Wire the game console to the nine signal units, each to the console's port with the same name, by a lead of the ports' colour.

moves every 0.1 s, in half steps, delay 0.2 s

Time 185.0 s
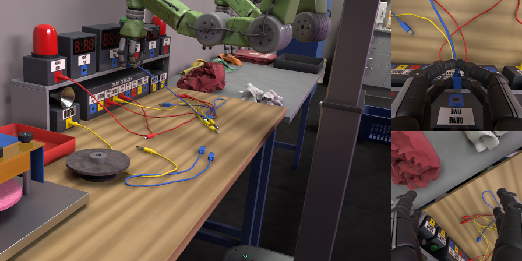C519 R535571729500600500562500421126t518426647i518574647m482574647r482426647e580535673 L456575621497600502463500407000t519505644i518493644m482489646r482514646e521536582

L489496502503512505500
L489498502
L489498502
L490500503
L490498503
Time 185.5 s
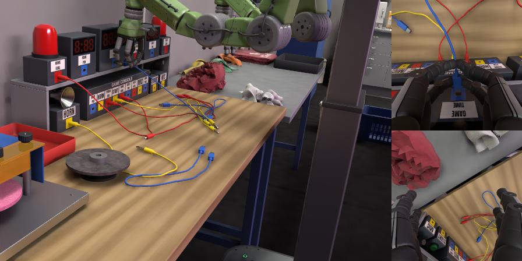C519 R535571729500600500562500421126t518426647i518574647m482574647r482426647e581535673 L452575622493600504455500411000t519505644i518493644m482489646r482514646e520536583

L494500501500502504500
L495500499504502511500
L497500499507500512500
hold
hold
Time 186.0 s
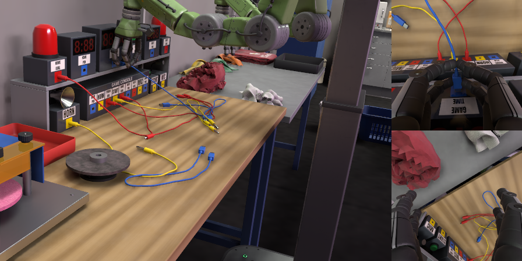C519 R535571729500600500562500421126t518426647i518574647m482574647r482426647e581535673 L450575623488599506454500411000t519505644i518493644m482489646r482514646e521539582

hold
hold
hold
L494498501t500480488i500529482m500536478r500463479
L486498504t500478486i500530480m500538475r500461476
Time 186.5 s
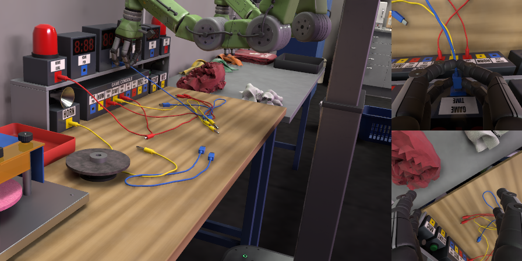C519 R535571729500600500562500421126t518426647i518574647m482574647r482426647e580535673 L450575623487599507455500411000t519505644i518493644m482489646r482515646e521539582

L480496505i500531479
L478496506
L482498506
hold
hold
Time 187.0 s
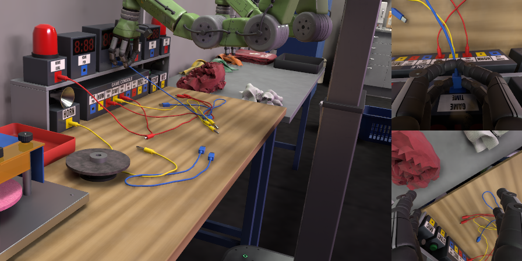C519 R536571729500600500562500421126t518426647i518574647m482574647r482426647e580535673 L448575624488599507455501411000t519504644i518494643m482489646r482514645e518538583

hold
R484508481t500503500i500497500m500497500r500503500 L497498499
R471516459t500508500i500492500m500492500r500508500 L507498496
R455528429500504500500t500512500i500488500m500488500r500512500 L508498498
R447532403500508500500t500511500i500489500m500489500r500511500 Li500530480
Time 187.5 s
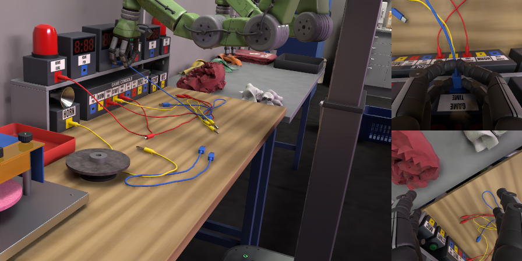C519 R533573725500600500562500421125t518429647i518570647m482570647r482430647e580537671 L448575624487599507455500411000t519504644i518494643m482489646r482514646e519539583

R446536390500512500500t500508500i500489500m500489500r500511500e497532460 L505498497t499487492i500521488m500528484r500471485
R445538391500514500500t500506500i500489500m500489500r500511500e495526464 L502498499t500503499i500502498m500508496r500490496e502484499
R443540392500516500500t500505500i500489500m500489500r500511500e491520468 L503494498t500515503i500487503m500492501r500505501
R441542393500516500500t500505500i500489500m500489500r500511500e486516473 L506494499t500517503i500484504m500490501r500507501
R441546393498514501500t500507500i500489500m500489500r500511500e481520476 L506498499t500515502i500482504m500489500r500508500
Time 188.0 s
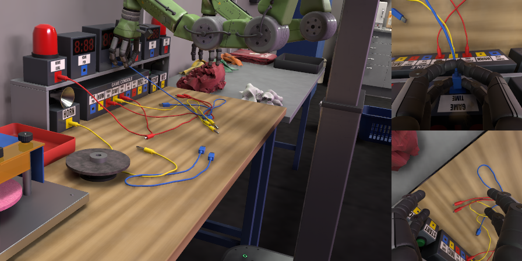C519 R516583698501600501552500415093t518443647i518553647m482553647r482447647e579545661 L448574624487599507455500411000t519509644i518493643m482487646r482515646e520537582

R440546394498514501500t500508500i500489500m500489500r500511500 L504502500500500500500t500506500i500484503m500494500r500505500
R441546396499516503500t500509500i500489500m500489500r500511500 L504504500t500501500i500485503m500498500r500502500
R444550398501516502500t500509500i500488500m500488500r500512500 Li500485503m500501500
R447554403498514501500t500509500i500488500m500488500r500512500 L505502501i500486503r500499500
R453554416498510501500t500508500i500488500m500488500r500512500 Li500486503
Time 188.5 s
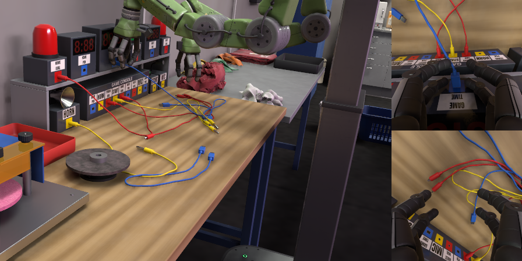C519 R501595672502600501541500409069t518454647i518539647m482539647r482461647e572552654 L448574623486599507455500411024t519522646i518482645m482478646r482522646e520538582

R469548444499506503500t500510500i500488500m500488500r500512500 L508498502i500486503
R485534471t500512500i500494500m500494500r500506500 L513494499i500486503
R495518491t500512500i500495500m500495500r500505500 L525488487i500498501
Rt500509499i500498499m500498499r500502499 L536484470500502500500i500508499
Rt500511497i500482494m500482494r500518494 L542484438499514498500i500510498
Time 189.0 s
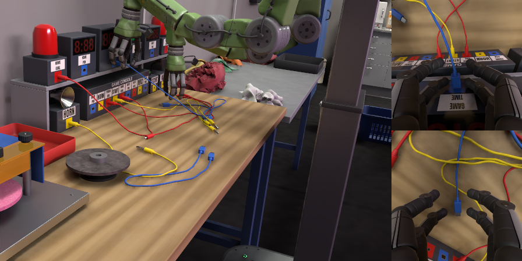C519 R492608656502600501535500406037t518471647i518523647m482523647r482477647e567557651 L450573623486599507455500411037t519522647i518468648m482479646r482521646e522538581

Rt500503500i500499500m500499500r500501500 L543486407497528495500
Rt500507498i500491497m500491497r500509497 L535492391496538493500
Rt500500501i500508502m500508502r500492502 L525496385494546494500
L518500385494550494500i500501500e521490457
L513502385491550493500e511498463
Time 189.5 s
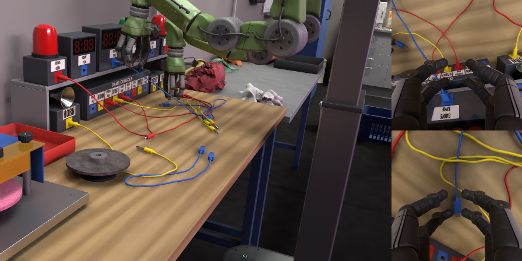C519 R492608656502600501535500406018t518481645i518515645m482515645r482485645e567557651 L460571599491599508432500426028t519522647i518478646m482479646r482521646e532537569

Ri500503501m500503501r500497501 L512504386490550494500e505500469
L509504385491552496500e502498471
L506506385491552496500e500496472
L506506385491548496500e495498473
L504506389492538498500e494502474
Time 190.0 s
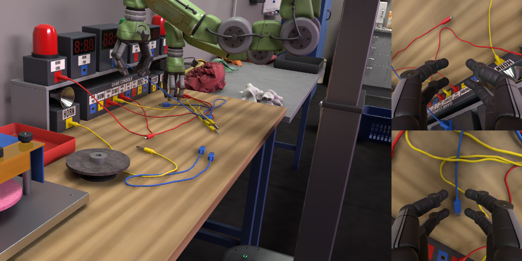C519 R492608656502600501535500406026t518479646i518521646m482521646r482479646e567557651 L461572571497600504408499461027t519522647i518479646m482479646r482521646e535536560

L502508397495526499500e492504475
L501506423497514499500e492500479
L501502451
R503498501 L502500476
hold
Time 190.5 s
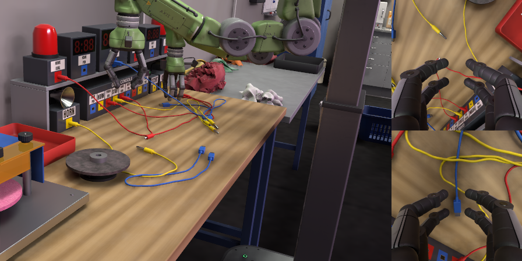C519 R492608656502600501535500406026t518479646i518521646m482521646r482479646e567557651 L461574545500600501401500486027t519522647i518479646m482479646r482521646e534537553

L503498501498500501500
hold
hold
hold
L502498503
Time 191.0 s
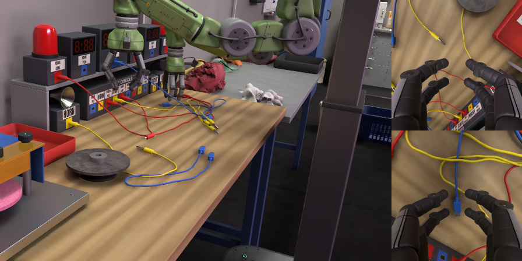C519 R492608656502600501535500406026t518479646i518521646m482521646r482479646e567557651 L461574543500600500401500486027t519522647i518479646m482479646r482521646e534537553

R504498500
L504498502
hold
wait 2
R504516502500498500500
R504532502500496500500t500502500i500498500m500498500r500502500
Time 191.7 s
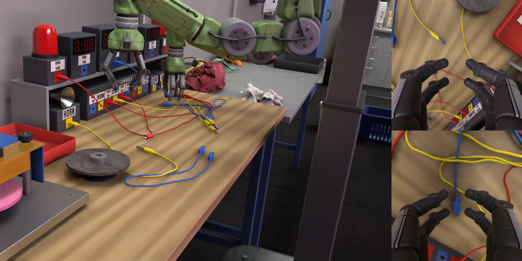C519 R492607656501600501535500406026t518479646i518521646m482521646r482479646e567557651 L461574544500600500401500486027t519522647i518479646m482479646r482521646e534537553

R504532502t500504500i500495500m500495500r500504500
R504524502r500505500
R504520502498500501500t500504500i500495500m500495500r500505500
R503518501t500504500i500495500m500495500r500505500
R503512501t500504500i500495500r500504500
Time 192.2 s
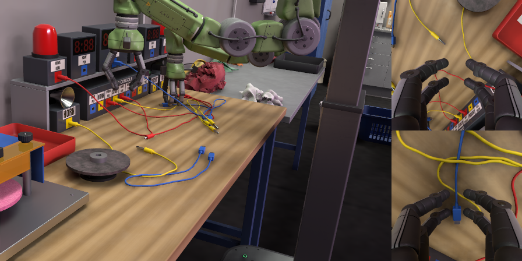C519 R492615656502600500536500407018t518483646i518517646m482517646r482483646e568560651 L461574544500600500401500486027t519522647i518479646m482479646r482521646e534537553

R504514500t500502499i500497499m500497499r500503499 L501498502
Rt500507497i500489495m500488495r500512495
Rt500514494i500479490m500477490r500523490
Rt500518491i500474486m500472486r500528486
Rt500514493i500479489r500527487
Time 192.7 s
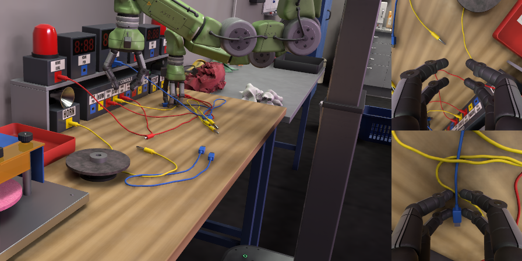C519 R492615656500600500536500407003t518490644i518509644m482514645r482486645e568560651 L461574544499600500401500486027t519522647i518479646m482479646r482521646e534537553

Rm500473487
hold
hold
R504492502501502497500
R504468507501508497500
R500440519500530500500m500473487r500527487
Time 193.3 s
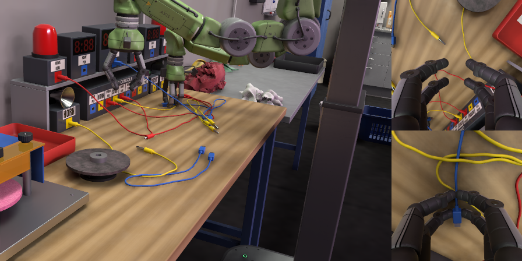C519 R492614657501600500535500406000t518492644i518506643m482513645r482487645e568560651 L461574544500600500401500486027t519522647i518479646m482479646r482521646e534537553

R496430533501556502500t500514493
R485450553499568503500
R474478569499568503500r500528486
R465508570501564502500m500472486
R460524561501554502500
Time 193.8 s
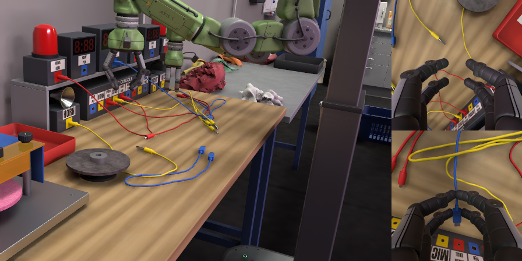C519 R489603667499600500489500401000t518493644i518505643m482513645r482487645e563556655 L462574544499600500401500486027t519522647i518479646m482479646r482521646e534537553

R464528542501532502500
R474520522i500480489
R486510508
hold
hold
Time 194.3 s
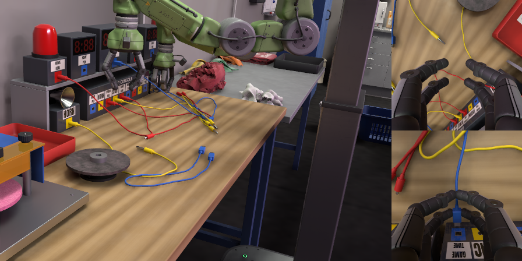C519 R480608678499600500463500407000t518493644i518505643m482513646r482487645e555556659 L461574544500600500401500486027t519522647i518479646m482479646r482521646e534537553

Rt500514493
Rr500528486
hold
R492496502499502503500
R482494506498502504500
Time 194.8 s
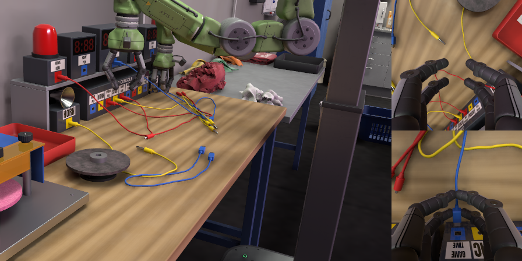C519 R480608677499600500463500407000t518493644i518505643m482513646r482487646e556556659 L461574544500600500401500486027t519522647i518479646m482479646r482521646e534537553

R483496507
R487498505
R490498506501500502500
R493498504
R497500502502500503500
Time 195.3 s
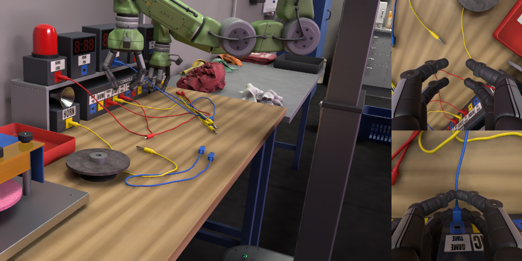C519 R475608679497600500463499407000t518493644i518505643m482513646r482487646e552554661 L461574544500600500401500486027t519522647i518479646m482479646r482521646e534537553

R497500502501500506500
R497498502r500529485
hold
R499498503
hold
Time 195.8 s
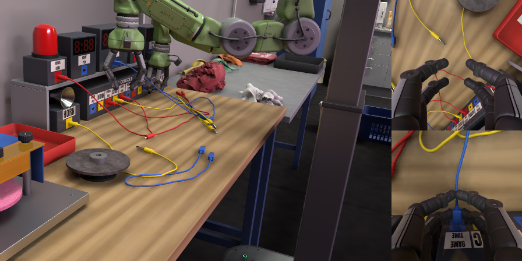C519 R475608679495600500463498407000t518493644i518505643m482513646r482487646e552555660 L462574544499600500401499486027t519522647i518479646m482479646r482521646e534537553

hold
Rm500471485
Rt500516491i500477486m500468483r500532483
R495498503t500521488i500471480m500462477r500538477
R489498504t500522487i500470479m500462476r500538476
R485496506m500461475r500539475
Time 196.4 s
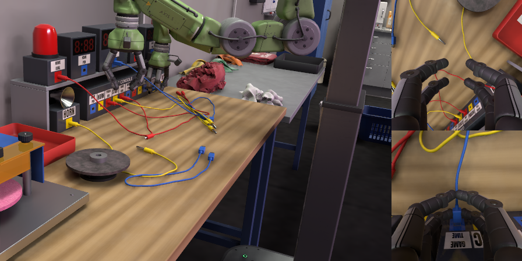C519 R474608679495600500463498407000t518493644i518504643m482513646r482487646e552555661 L461574544500600500401500486027t519522647i518479646m482479646r482521646e534537553

R483496507
R482494508
R478492511
hold
hold
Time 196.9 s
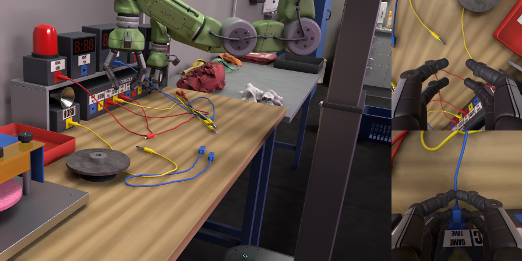C519 R472608680495600500463498407000t519493644i518504643m482512646r482487646e549553662 L462573544499600500401499486027t519522647i518479646m482479646r482521646e534537553

hold
R497496502
R508498498
R508498498
Ri500471480m500462476r500539476
